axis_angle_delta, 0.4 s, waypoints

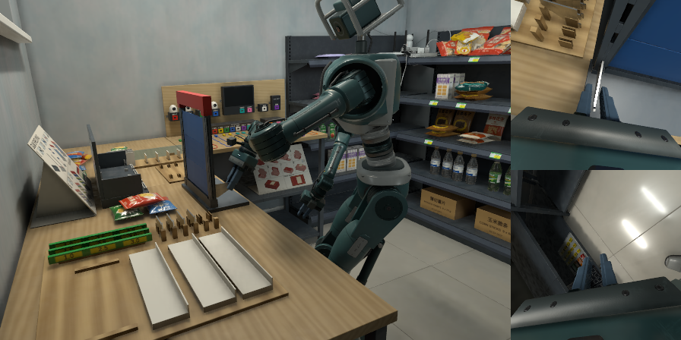R 260 -303 557, 52 -15 -84, -85 -15 -50, 17. L 445 221 876, 43 37 -82, 65 -76 0, 15. Base. Camera 76 1333 1274, 23 -93 -28, -97 -23 -4

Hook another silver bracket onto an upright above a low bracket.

right position: 0.0 0.0 0.0
left position: -1.3 -1.0 2.4; rotation: -0.83 0.55 -0.09 0.2
base: 0.0 0.0 0.0
